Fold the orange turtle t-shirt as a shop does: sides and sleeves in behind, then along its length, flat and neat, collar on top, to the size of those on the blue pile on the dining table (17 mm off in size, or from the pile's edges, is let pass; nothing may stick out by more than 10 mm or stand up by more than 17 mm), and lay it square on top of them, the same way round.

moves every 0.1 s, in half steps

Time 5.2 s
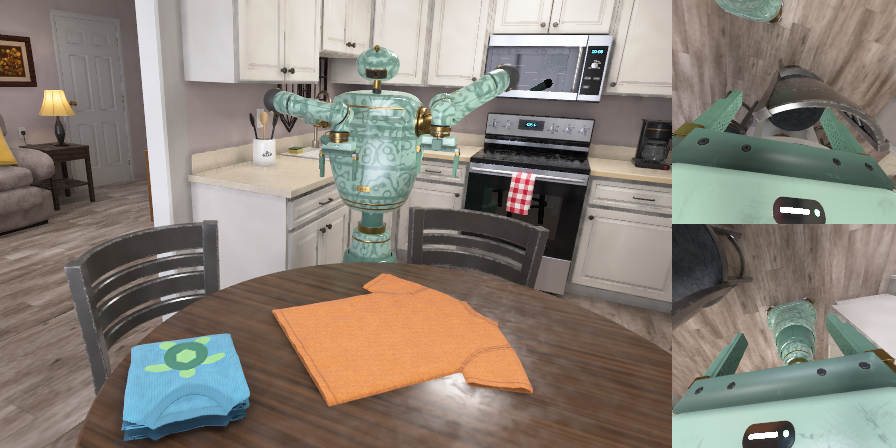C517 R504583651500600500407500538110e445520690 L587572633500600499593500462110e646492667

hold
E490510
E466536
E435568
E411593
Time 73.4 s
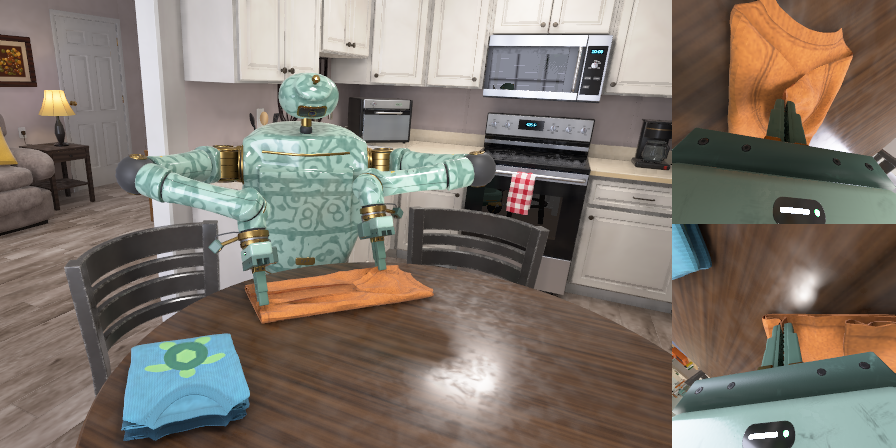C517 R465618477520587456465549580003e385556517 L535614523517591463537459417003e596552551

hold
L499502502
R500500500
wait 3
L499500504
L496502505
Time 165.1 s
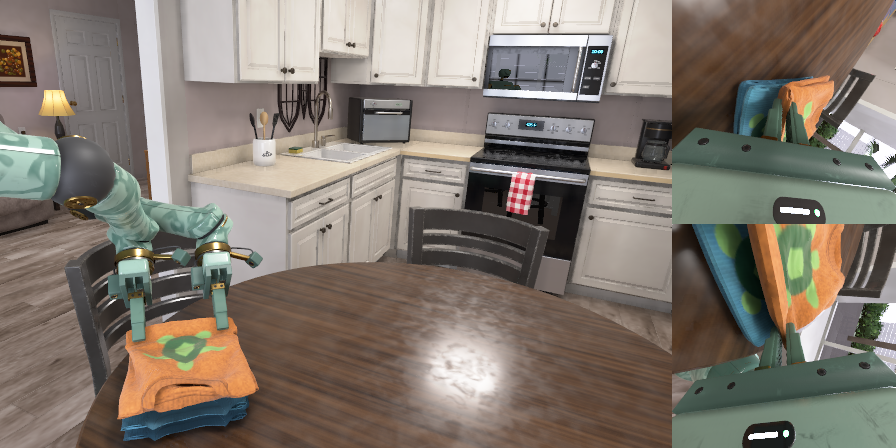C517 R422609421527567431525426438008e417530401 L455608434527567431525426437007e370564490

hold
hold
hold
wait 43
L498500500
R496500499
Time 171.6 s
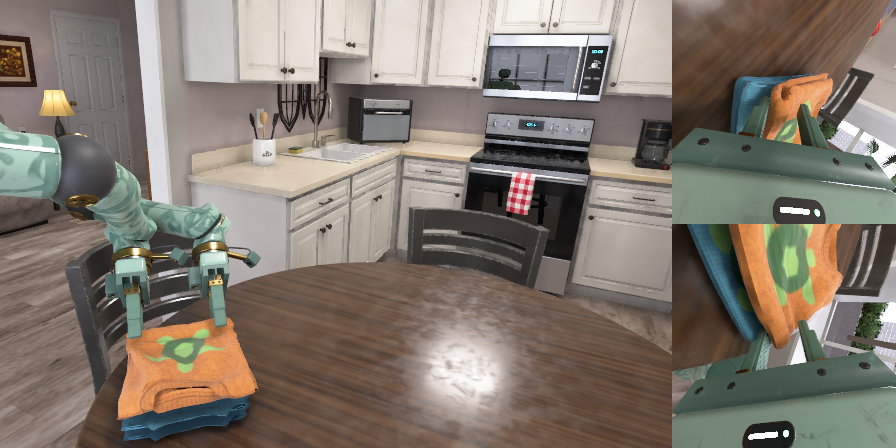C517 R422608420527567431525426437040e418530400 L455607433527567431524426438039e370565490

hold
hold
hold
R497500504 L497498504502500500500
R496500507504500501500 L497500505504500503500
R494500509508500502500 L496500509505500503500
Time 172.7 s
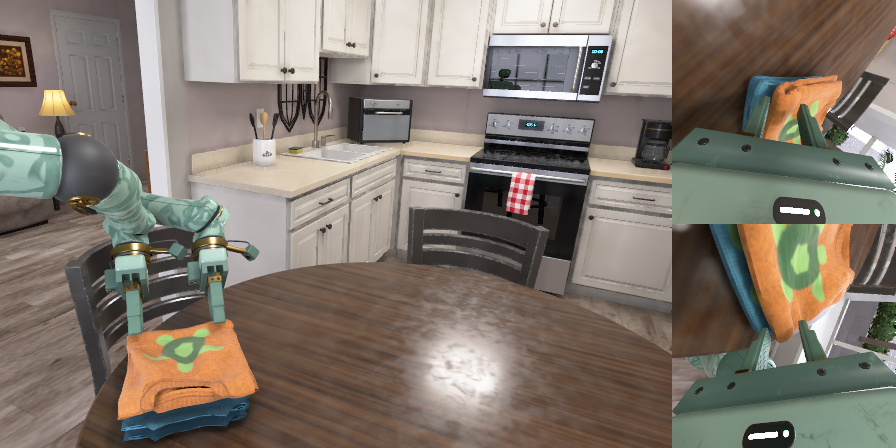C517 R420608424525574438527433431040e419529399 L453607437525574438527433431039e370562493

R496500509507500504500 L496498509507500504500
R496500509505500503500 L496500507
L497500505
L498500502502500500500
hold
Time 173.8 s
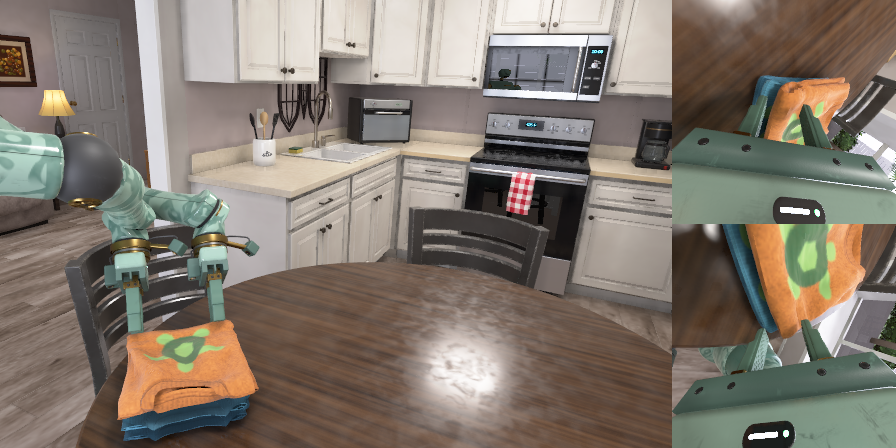C517 R419607426521580445529441425047e423528395 L452606439522580445530441425046e372559494

R497496504521500508503 L497494504521500508503
R497496505521500508500 L497496505521500506500
R497496505521500508503e527510458 L497496505521500506504
R497496504521500508500 L497496505521500508500
R497498504521500508504 L499496506523500509503
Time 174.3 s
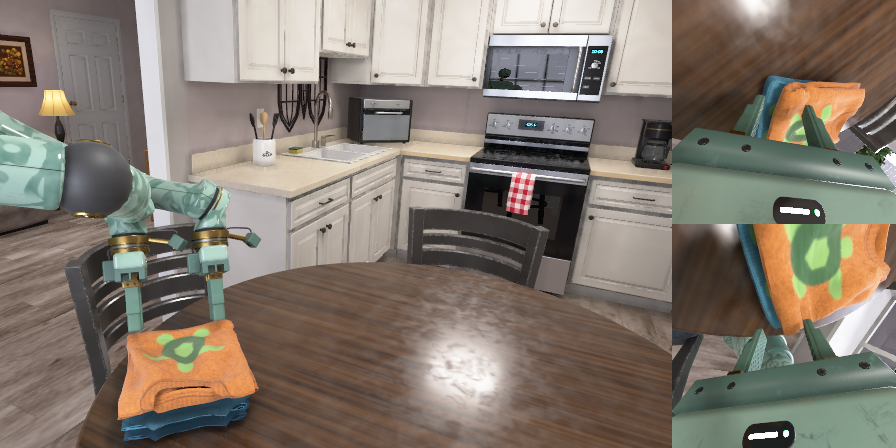C517 R419606428515591461533458416053e430530385 L452605441516591461533458416053e377554493

R497498504521500508500 L497498504523502509500
R497498504521500508503 L497498504521500508503
R497498504521500508500 L497498504521500508500
R497500505521500508500 L497500504521500508500
R497506504 L497504504
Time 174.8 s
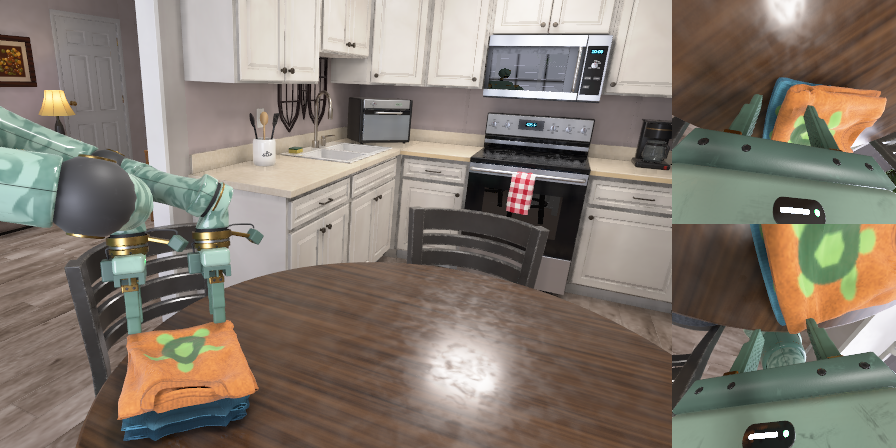C517 R418606429509597479536477409060e435532375 L451605442509597479535477409059e383549488

R497510504 L497510505
R496514507500500500500 L496514507
R496516507 L496516507500500500500
R497516505 L497516505
R497514504 L497514505
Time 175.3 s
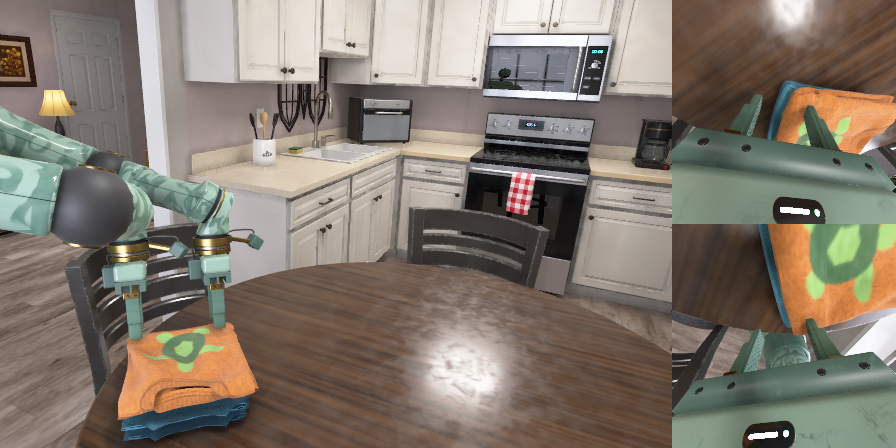C517 R418609430508598480536479409060e434535375 L451608443508598480536479409059e383550488

R497510505 L497510505
R497508505 L497508505
R497506504 L497506504
R500504502 L498506502
R500502502
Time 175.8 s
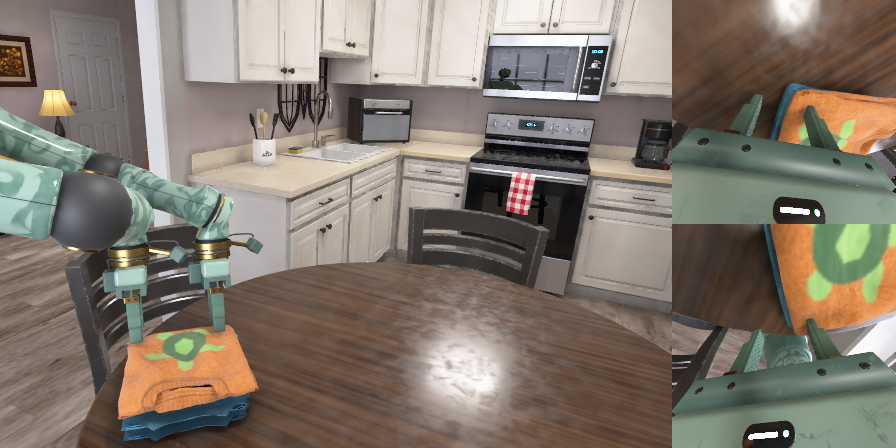C517 R417612431508598480536479409060e433536377 L450611444508598481536479409059e382551488

hold
hold
hold
R500502498 L500502500
R500504498 L500504500
R498504500
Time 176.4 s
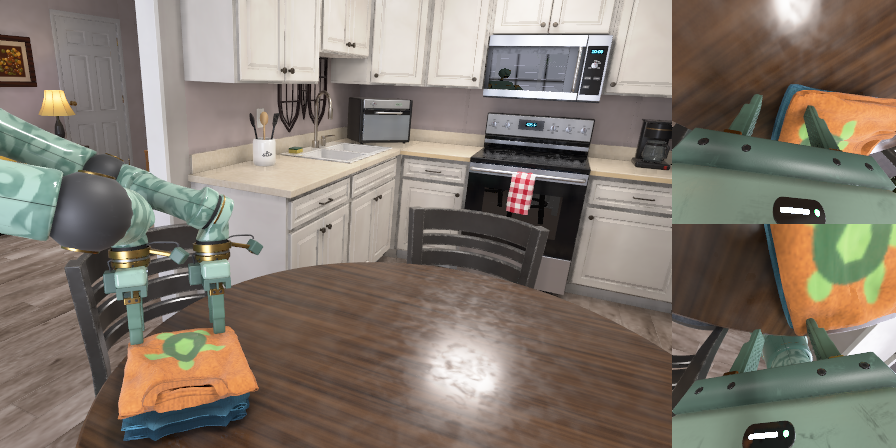C517 R417613431508598480536479409060e432537377 L450612444508598480536479409059e382551488

hold
L498500500
hold
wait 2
R500502500 L500502500
R500504500 L500504500
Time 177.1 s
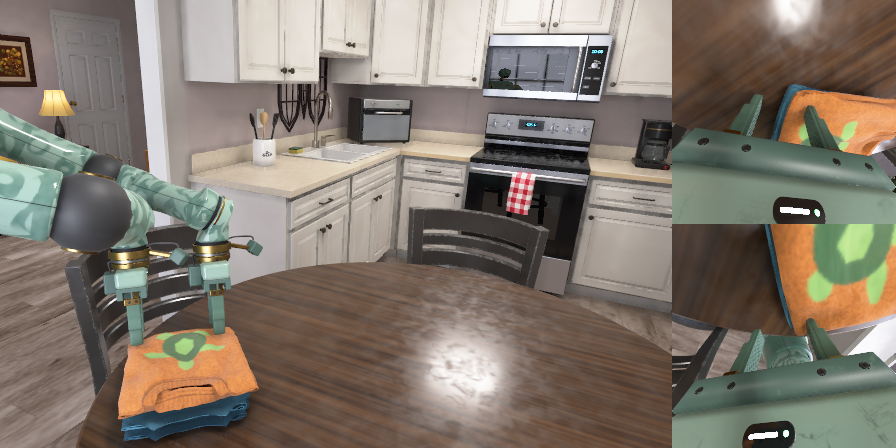C517 R417613431508598480536479409060e432537377 L450612444508598480536479409059e382552488

R500504500
hold
hold
hold
R498502500 L498504500
R498506500 L498506500
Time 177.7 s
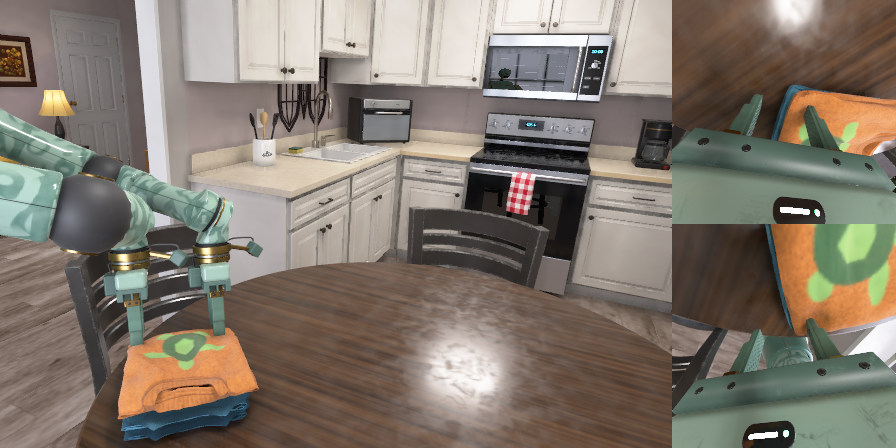C517 R417614431508598480536479409060e432537377 L450613444508598480536479409059e382552488

hold
hold
hold
R500502498 L500502500
R500504500 L500506500
R500504500
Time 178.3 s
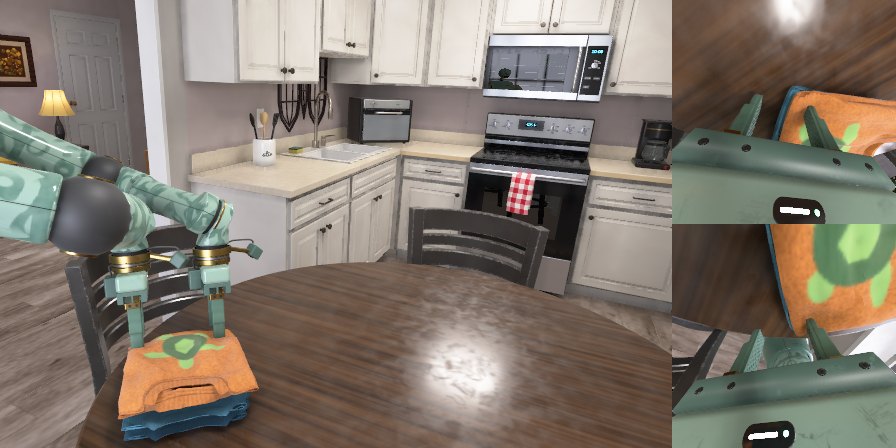C517 R417615431508598480536479409060e432538377 L450614444508598480536479409060e381552487

hold
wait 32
R498502500 L500504500
R498504500 L500506500
L500506500
hold
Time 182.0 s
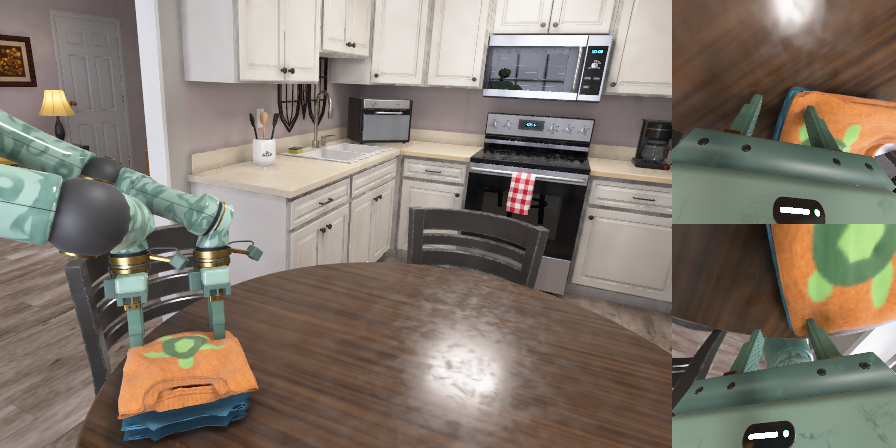C517 R417615431508598480536479409060e432538377 L450615444508598480535479409060e381553487

hold
hold
R500482500 L498492500
R500462500e509484494 L498480500
R500450500 L498470502
R500444498502500500500 L498466500
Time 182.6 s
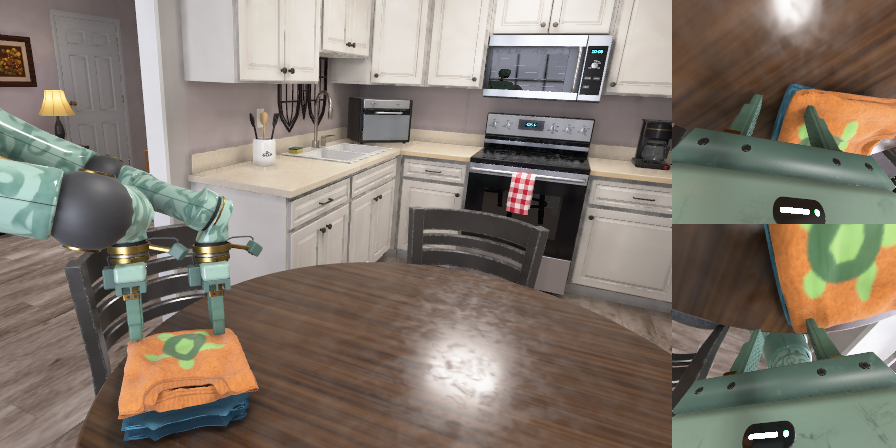C517 R417609432508598481536479409060e433535376 L450612444508598481536479409059e382552489

R502436490504500503500 L498462500
R506432481505500503500 L500460500502500500500
R511428466507500504500 L502454500504500503500
R515426454507500504500 L504452501507500504500
R519428445507500504500e525466427 L508450502507500504500
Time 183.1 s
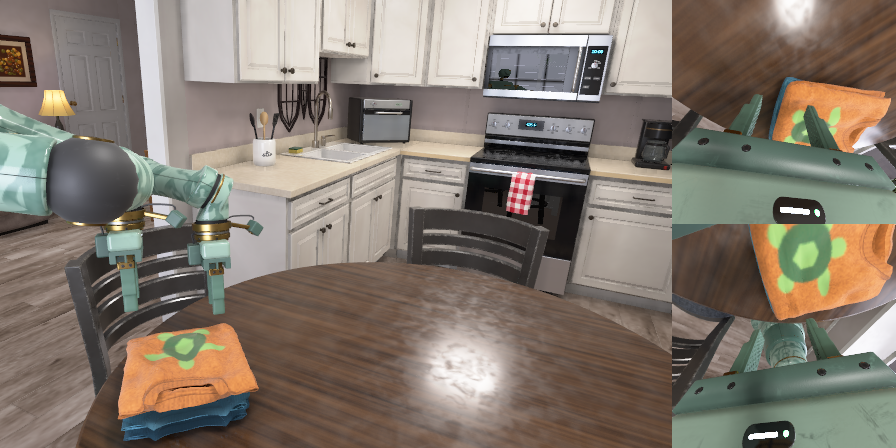C517 R419591425506599487536485408060e440524366 L450601445507598483536482408059e384546490

R522436439507500504500 L510450502507500504500
R523446435505500503500 L513448505507500504500
R524452433505500503500 L515448505507500504500
R526458434505500503500 L515450507507500504500
R528462430505500503500 L513450505508502502500
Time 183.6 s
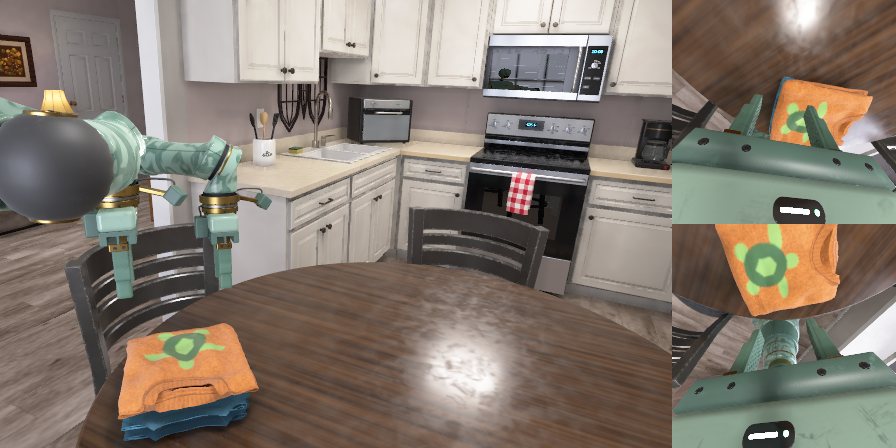C517 R425577409503600493537493407060e443517344 L454587446504599490537489408059e389536488

R531466427504502503500 L513452507508502502500
R531470427504502503500 L513454507507500504500
R531474429504500503500 L514458509507498504500
R530480431504500501500 L514460509508500502500
R530484435504500501500 L514464509506500501500
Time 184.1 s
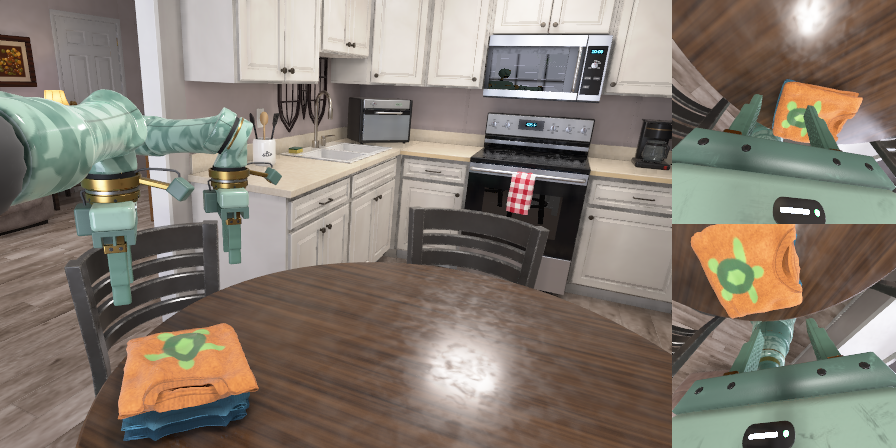C517 R434570390501600498536498407060e440512320 L458576448502600496536496407059e393528484

R527490438e473500431 L513468509505500503500
R525494446502500502500 L511472508
R520496453 L509476506504500501500
R512498472500500500500 L505486503
hold
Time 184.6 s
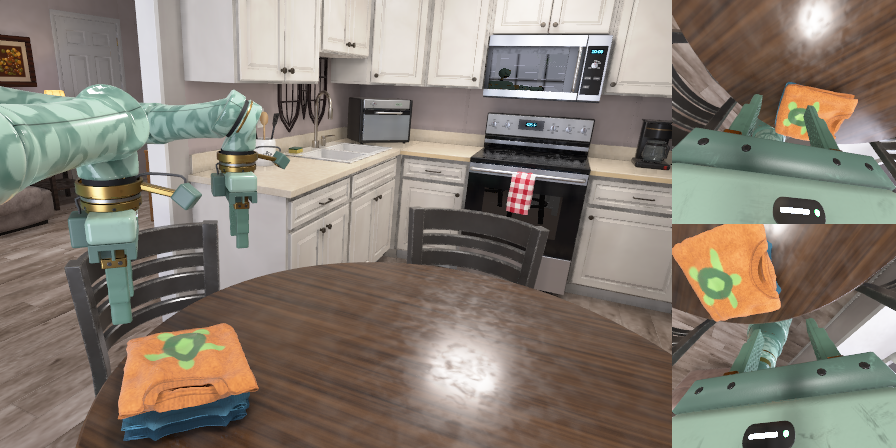C517 R439568377500600500537500407060e433511306 L460569449500600500536500407059e395522480

L500498502
hold
hold
hold
R499508506
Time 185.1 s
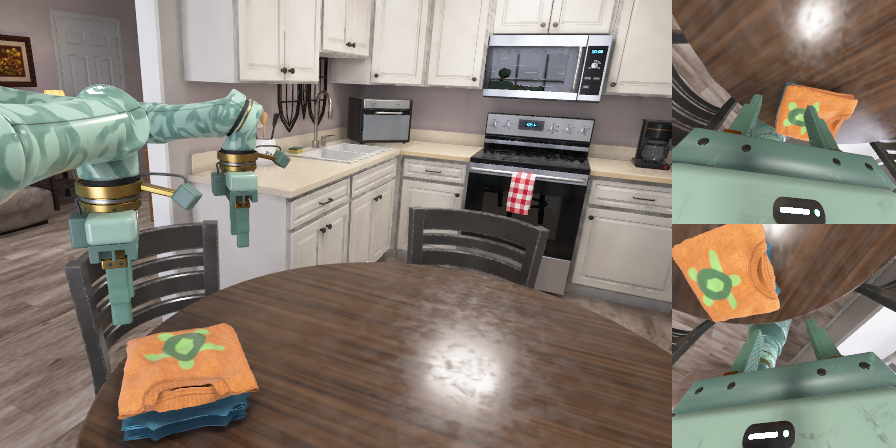C517 R439568377500600500537500407060e433511306 L460569450500600500536500407059e395522480

R497518516500500500496
R498526522
R499530524500500500495
R499534524
R497538526
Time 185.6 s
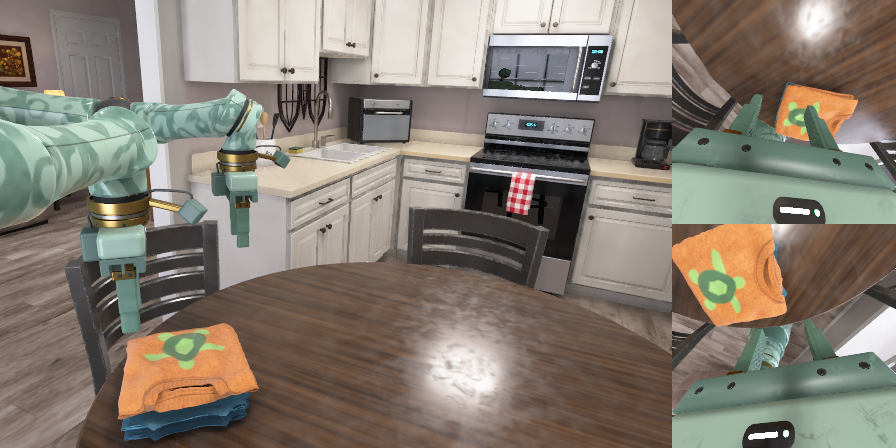C517 R439574382500600499536499407054e436515311 L460569450500600500537500407059e395522480

R496542528
R497546526502500500494
R499548526
R499548526500500498497
R497550526
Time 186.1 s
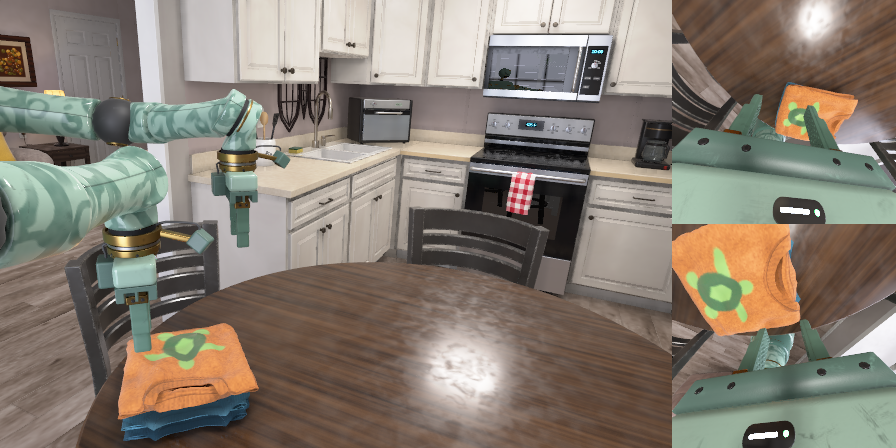C517 R439587389500600500536500407045e439522319 L460569450500600500537500407059e395522480

R497552524
R500550522502500500500
R500548520502500500495
R499548514
R498546510
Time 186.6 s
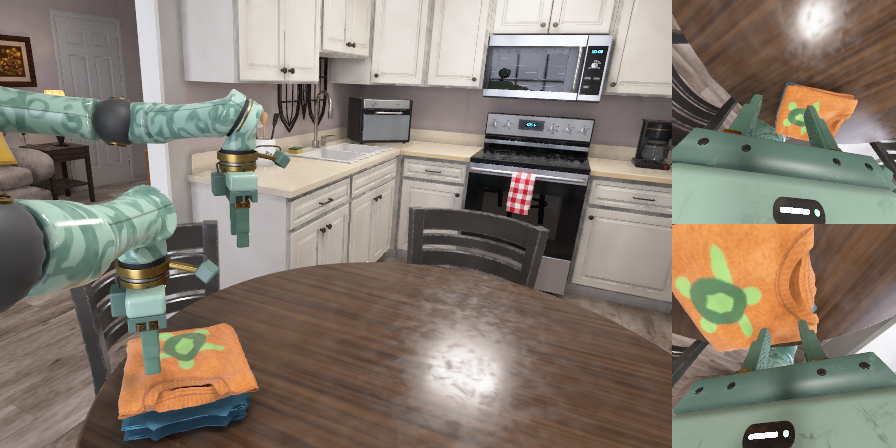C517 R439601395500600500536500407040e439529325 L460569450500600500537500407059e395522480

R499542504
R498538502500500500496
R500534500
R498528500
R500516500
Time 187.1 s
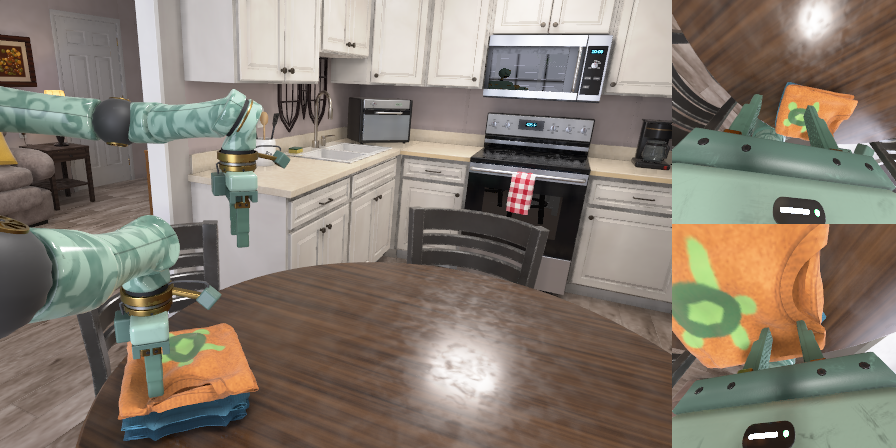C517 R439611395500600500536500407036e438534327 L460569450500600500537500407059e395522480

hold
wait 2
R498500500
R498502500
hold
R500502500
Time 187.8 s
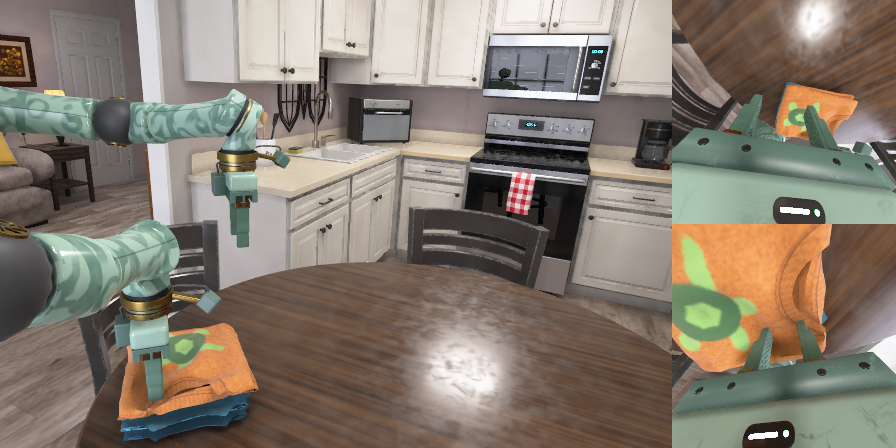C517 R439612395500600500536500407035e438535327 L460569450500600500537500407059e395522480

hold
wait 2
R498502500
hold
R500502500
hold
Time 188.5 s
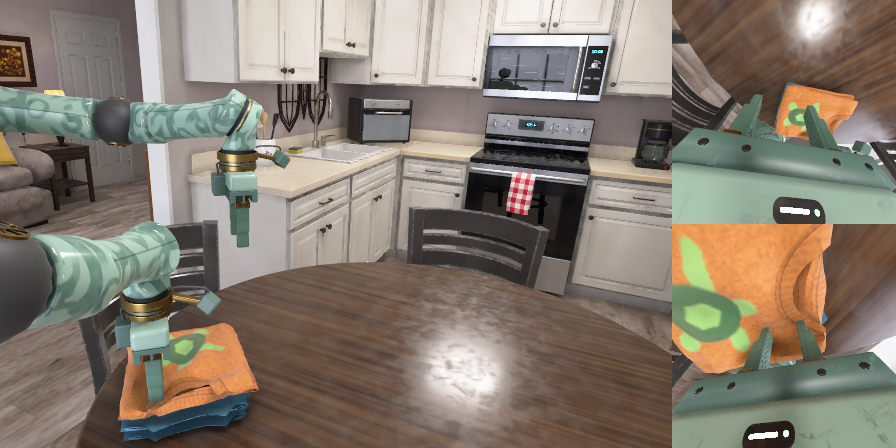C517 R439612395500600500536500407035e438535327 L460569450500600500537500407059e395522480

hold
R498502500
R498504500
hold
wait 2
R500502500
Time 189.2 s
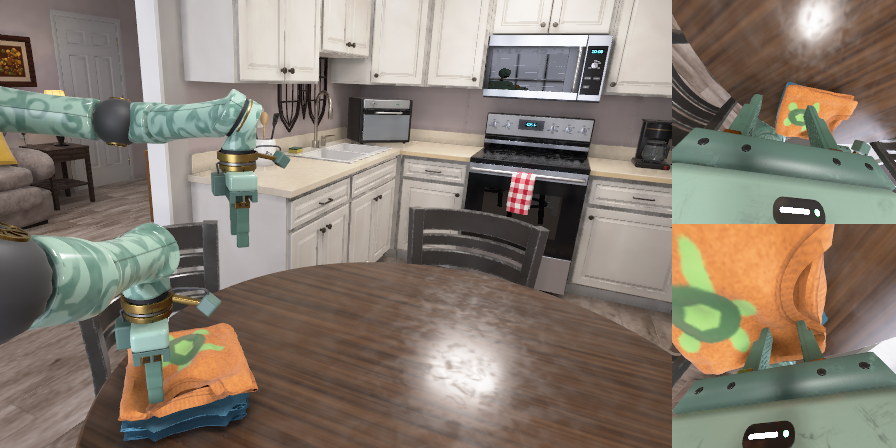C517 R439613395500600500536500407035e438536327 L460569450500600500537500407059e395522480

hold
R500502500
hold
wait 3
R498484500
R498466500
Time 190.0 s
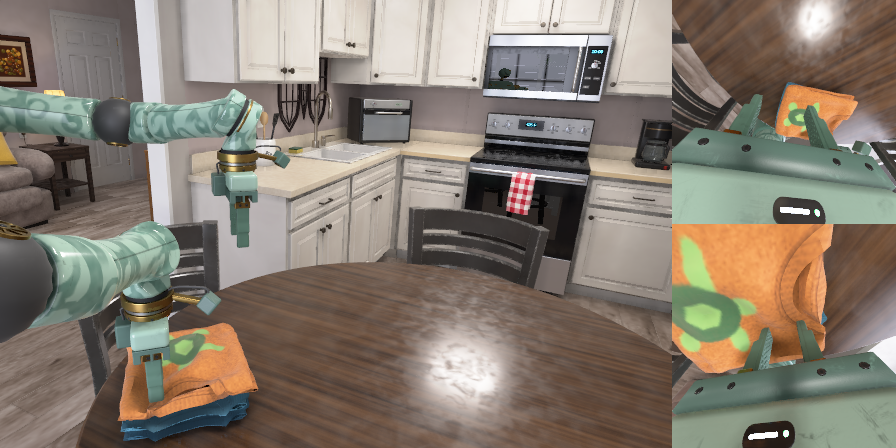C517 R439611395500600500536500407036e438535327 L460569450500600500537500407059e395522480

R500454500
R498452500e504480491
R493450505
R487454514
R476462530
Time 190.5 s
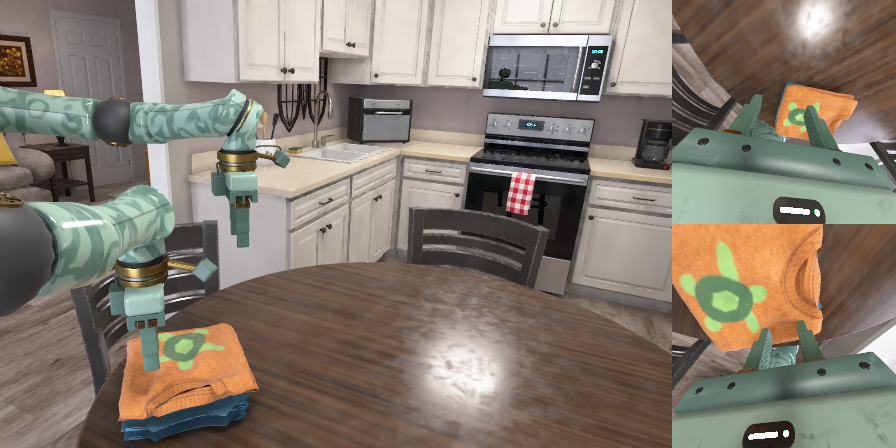C517 R437599397500600500536500407036e440530327 L460569450500600500537500407059e395522480

R465472542
R462486547
R467496544
R474504538
R480506531
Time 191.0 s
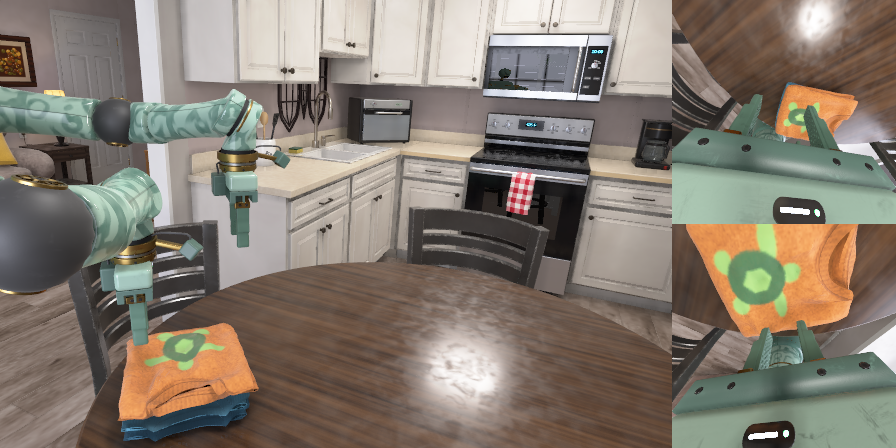C517 R429597408500600500536500407036e442529338 L460569450500600500537500407059e395522480

R488504518
hold
hold
hold
R498508500
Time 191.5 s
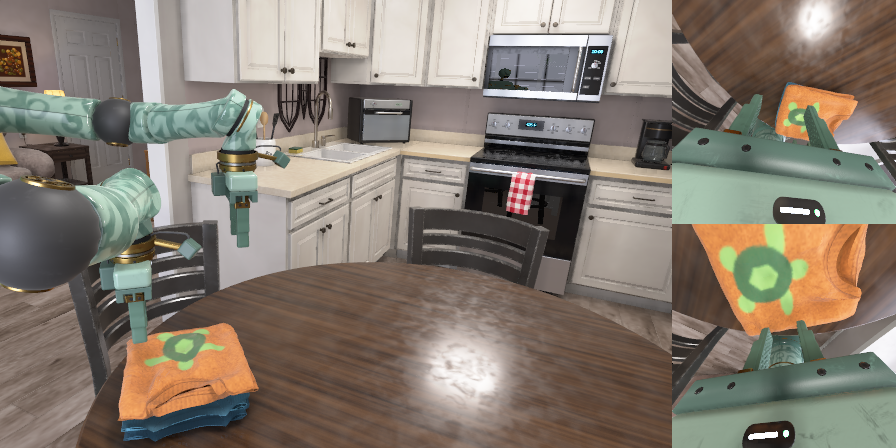C517 R428597410500600500536500407036e442530341 L460569450500600500536500407059e395522480

R498518500
R498526500
R500528500
R500532500
R500534500
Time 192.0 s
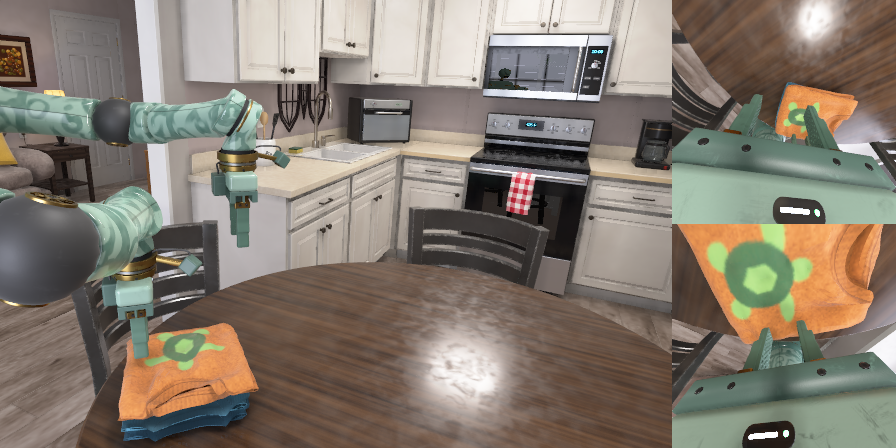C517 R428605410500600500536500407036e441534341 L460569450500600500537500407059e395522480

R498534500e492526498
R498532500
R498526500
R500520500
R500512500
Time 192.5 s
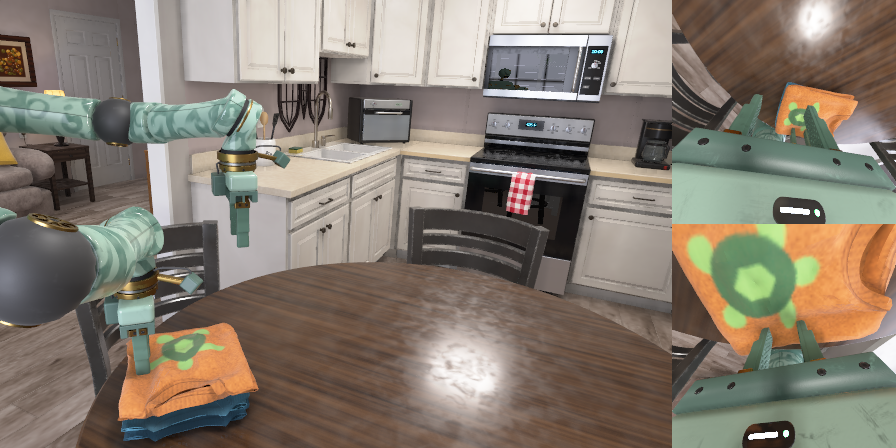C517 R428612410500600500536500407035e439539341 L460569450500600500537500407059e395522480

hold
hold
hold
R498484500
R498468500
R500458500
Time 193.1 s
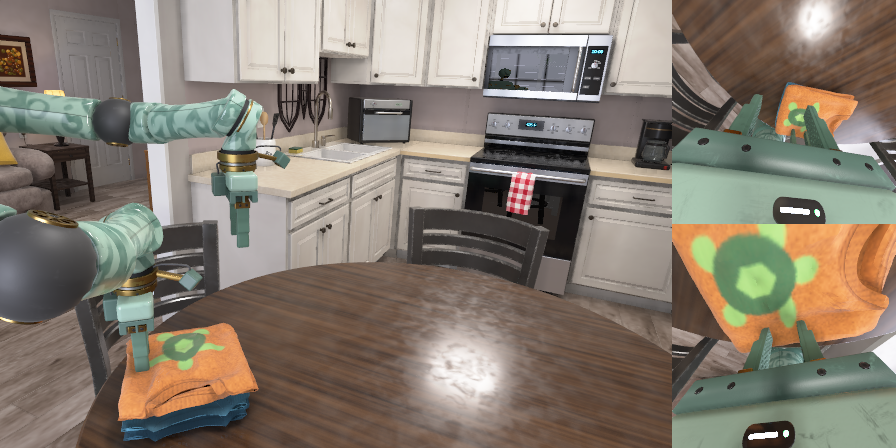C517 R428610410500600500536500407036e440537341 L460569450500600500537500407059e395522480

R500452500
R500446498
R501442494500500500511
R503440484
R506438473500500500510
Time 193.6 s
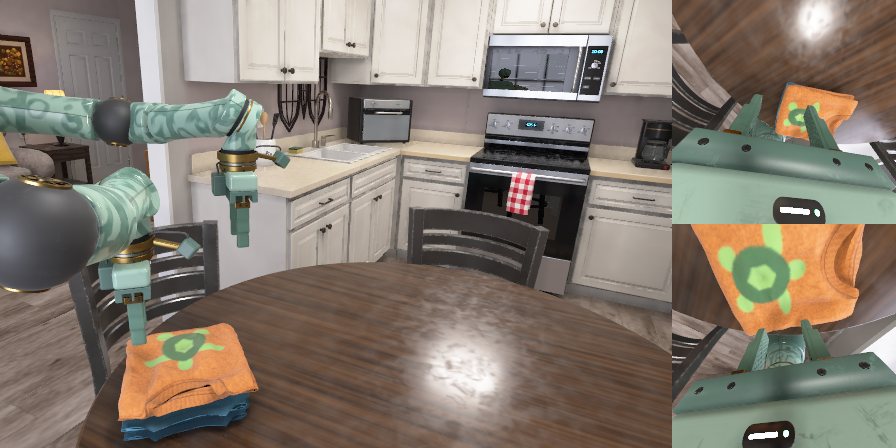C517 R429595409500600500536500407047e442529339 L460569450500600500537500407059e395522480

R509438463e502466460
R513438458500500500511e499468455
R511444453
R511448453498500500510
R512452451
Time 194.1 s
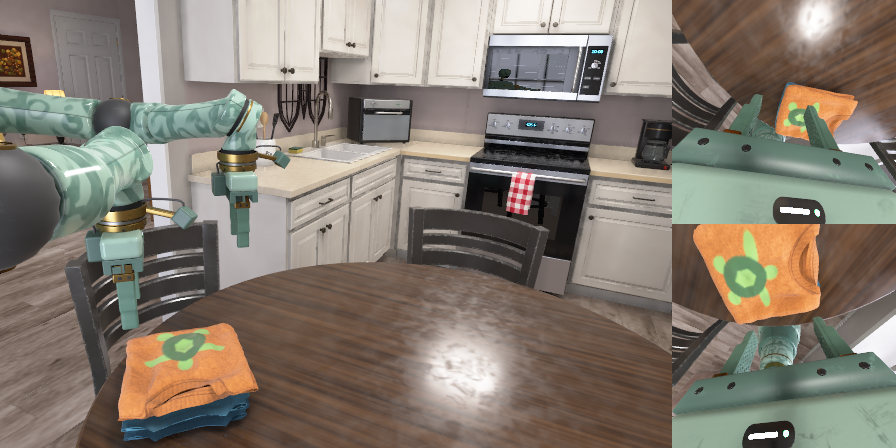C517 R432580398501600501536500407078e441520327 L460569450500600500537500407059e395522480

R512456449500500502511
R512462449
R512466449498500500511
R510470451498500500500
R510474453500500500510
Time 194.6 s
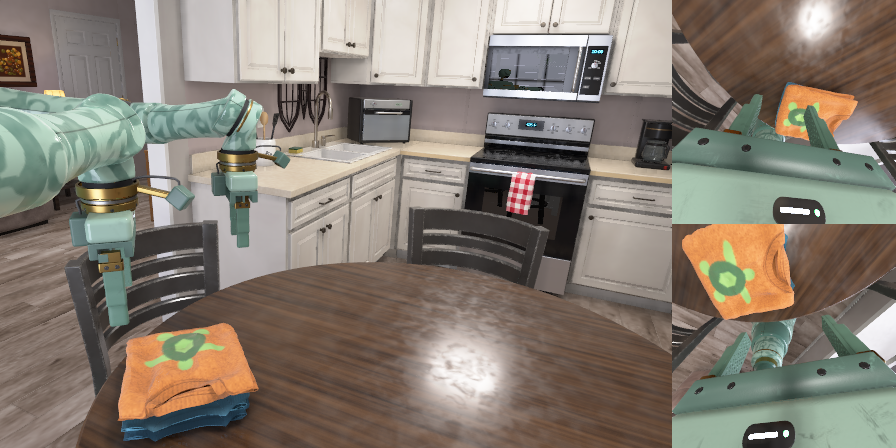C517 R435570385500600500536500407100e437513313 L460569450500600500537500407059e395522480

R508480459
R509484465
R504490478498500500500
R502496492
hold
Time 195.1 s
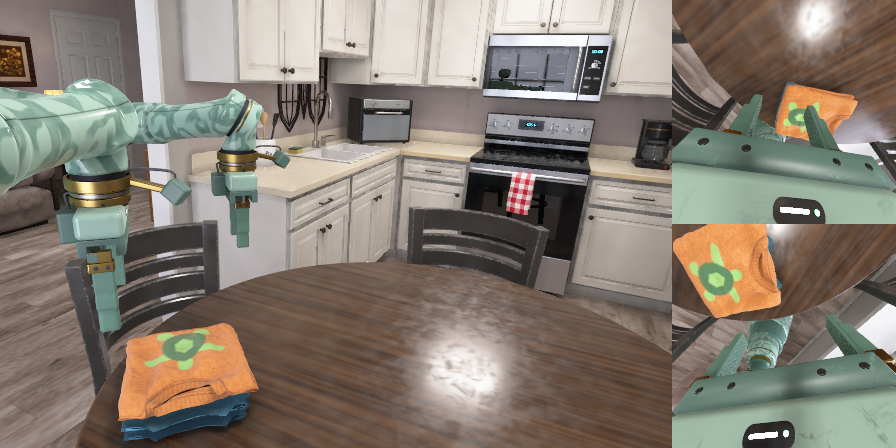C517 R436567377500600500536500407110e433511306 L460569450500600500537500407059e395522480

hold
R512506511500500500495 L497498504500500500505
R525512519 L496496507500500500510
R533518527500500500495 L498496512
R539520530 L498496512500500500508
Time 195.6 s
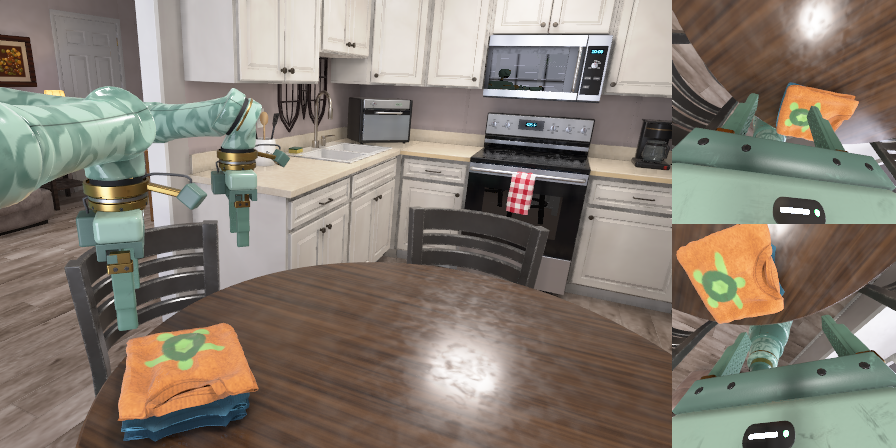C517 R440569380500600500536500407099e435512309 L460569451500600500537500407069e395522481

R542524533500500500495 L495494513
R542530535 L495494515500500500507
R541536537500500498495 L495494515
R543540537 L495494515500500500508
R541544537500500498495 L494494517
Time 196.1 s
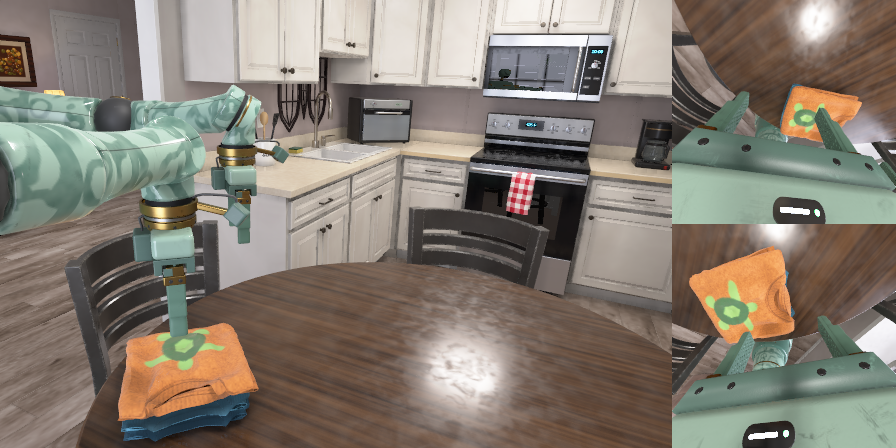C517 R452578390500600500536500407090e440516320 L459568455500600500536500407092e394522485

R540548537 L494494517500500500508
R534550535502500498495 L495494515
R532552533 L495492513500500500505
R528556532500500500495 L495494513
R525558529500500500500 L495494513500500500504
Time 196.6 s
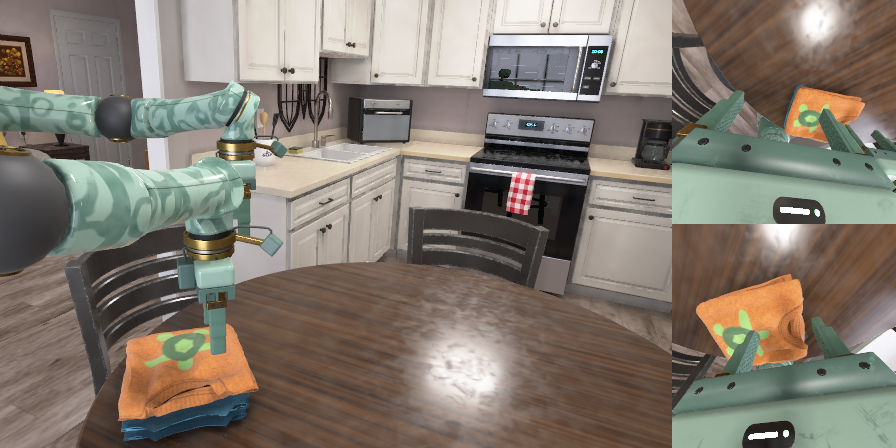C517 R461590398500600500536500407074e442523331 L458566458500600500537500407105e392521488

R518558524500500498495 L496496511
R509558514 L496496507
R503556505502500498495 L497498504
R500550502e493536507 L498498502
R500544500500500500495e491534504
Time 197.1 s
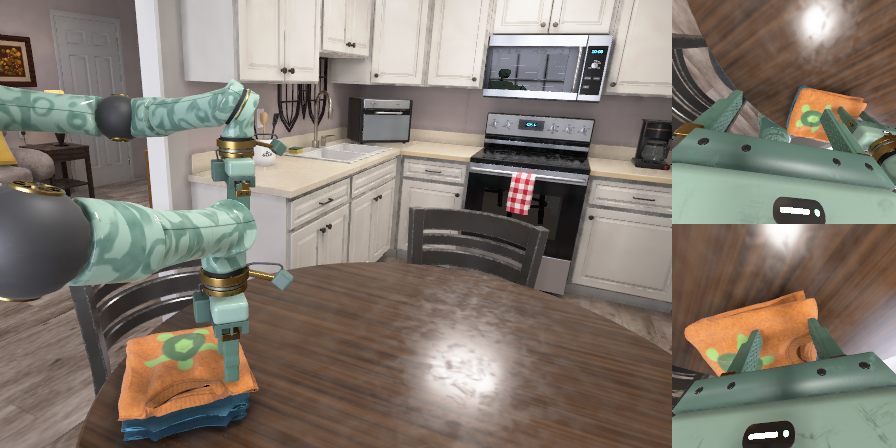C517 R464606402500600500536500407065e441532337 L458565461500600500536500407109e392521490

R500534500e494522507
R498510500500500498495
R498484500
R500468498500500500495
R500464500
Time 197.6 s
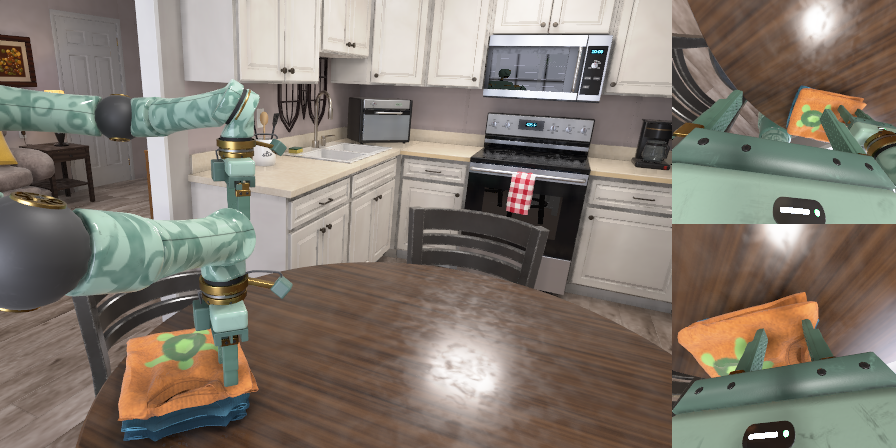C517 R464608402500600500536500407049e441532337 L457565461500600500537500407109e392521490

R499464504500500500495
R496468509
R494470527500500500495
R493474544
R491484553500500500496
